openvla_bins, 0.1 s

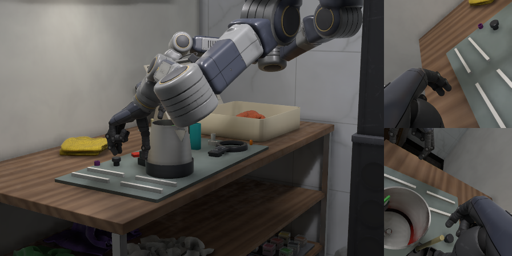R -118 -37 1662, -2 98 18, -78 9 -62, 26, tips 15 18 125, 15 75 126, 7 44 74, -10 40 66, -21 39 59. L -154 59 1409, -1 98 20, 86 11 -50, 69, tips 15 -5 124, 23 -89 125, 6 -89 125, -10 -41 66, -22 -39 60. Base. Camera 456, -1 -98 -20

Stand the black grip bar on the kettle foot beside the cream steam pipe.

132 123 140 128 140 130 70 128 128 128 128 128 128 128 128 128 128 128 128 128 128 128 128 128 128 128 128 128 182 128 128 128 128 128 128 128 128 128 128 128 128 128 128 128 128 128 128
